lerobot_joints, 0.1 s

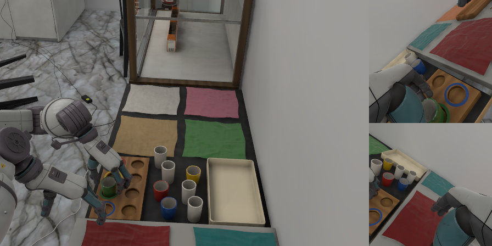R joints 136 37 -81 126 68 -97 87, 636 -9 188, 0 0 -100, 100 0 0, 119, tips 21 -14 152, 30 130 154, 6 130 155. L joints 76 50 -26 127 56 -91 29, 672 223 60, 0 0 -100, -94 34 0, 67, tips 21 -14 153, 30 -101 155, 6 -101 155. Torso joints 285. Base. Camera 903 -613 927, 1 81 -58, 100 3 5
{"right_j1.pos": 135.8, "right_j2.pos": 36.5, "right_j3.pos": -81.0, "right_j4.pos": 126.4, "right_j5.pos": 68.1, "right_j6.pos": -96.5, "right_j7.pos": 86.9, "right_grip.pos": 100, "right_thumb_x.pos": 21.3, "right_thumb_y.pos": -13.5, "right_thumb_z.pos": 151.9, "right_index_x.pos": 30.0, "right_index_y.pos": 129.6, "right_index_z.pos": 153.6, "right_middle_x.pos": 5.7, "right_middle_y.pos": 130.2, "right_middle_z.pos": 154.5, "left_j1.pos": 75.7, "left_j2.pos": 50.4, "left_j3.pos": -26.1, "left_j4.pos": 126.9, "left_j5.pos": 55.7, "left_j6.pos": -91.0, "left_j7.pos": 28.8, "left_grip.pos": 56, "left_thumb_x.pos": 21.3, "left_thumb_y.pos": -14.2, "left_thumb_z.pos": 153.1, "left_index_x.pos": 29.7, "left_index_y.pos": -101.1, "left_index_z.pos": 155.0, "left_middle_x.pos": 5.7, "left_middle_y.pos": -101.5, "left_middle_z.pos": 154.9, "t1.pos": 284.6, "forward.pos": 0.0, "left.pos": 0.0, "turn_left.pos": 0.0}

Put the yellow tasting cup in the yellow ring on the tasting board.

{"right_j1.pos": 135.8, "right_j2.pos": 36.5, "right_j3.pos": -81.0, "right_j4.pos": 126.4, "right_j5.pos": 68.1, "right_j6.pos": -96.5, "right_j7.pos": 86.9, "right_grip.pos": 100, "right_thumb_x.pos": 21.2, "right_thumb_y.pos": -13.5, "right_thumb_z.pos": 151.9, "right_index_x.pos": 30.0, "right_index_y.pos": 129.5, "right_index_z.pos": 153.6, "right_middle_x.pos": 5.7, "right_middle_y.pos": 130.2, "right_middle_z.pos": 154.5, "left_j1.pos": 76.4, "left_j2.pos": 50.3, "left_j3.pos": -26.0, "left_j4.pos": 126.9, "left_j5.pos": 56.1, "left_j6.pos": -91.7, "left_j7.pos": 28.9, "left_grip.pos": 56, "left_thumb_x.pos": 21.4, "left_thumb_y.pos": -13.6, "left_thumb_z.pos": 153.1, "left_index_x.pos": 29.7, "left_index_y.pos": -101.3, "left_index_z.pos": 155.0, "left_middle_x.pos": 5.8, "left_middle_y.pos": -101.6, "left_middle_z.pos": 154.8, "t1.pos": 284.6, "forward.pos": 0.0, "left.pos": 0.0, "turn_left.pos": 0.0}
